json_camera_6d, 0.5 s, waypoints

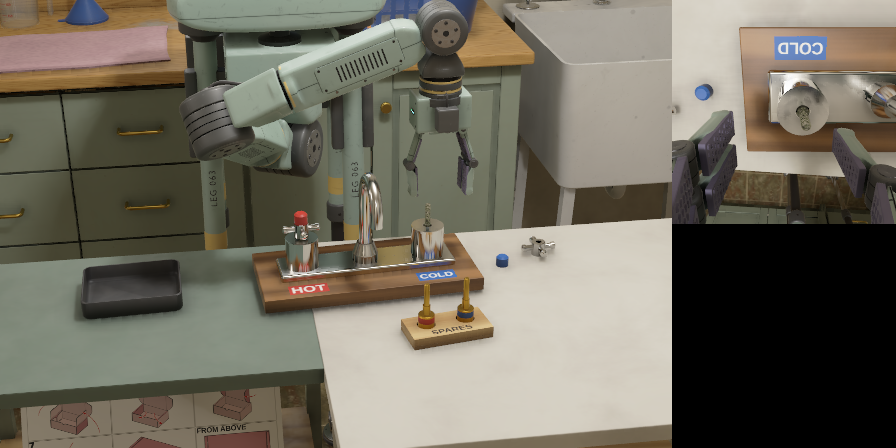R 159 -63 1694, 3 90 43, -98 10 -16, 70. Camera 838, -2 -90 -44
{"arm": {"position": [0.159, -0.063, 1.694], "rotation": [0.186, 0.417, -0.889, -0.982, 0.104, -0.157], "gripper": 0.070}}

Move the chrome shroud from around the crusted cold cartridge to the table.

{"arm": {"position": [0.144, -0.001, 1.717], "rotation": [0.187, 0.422, -0.887, -0.982, 0.096, -0.162], "gripper": 0.070}}
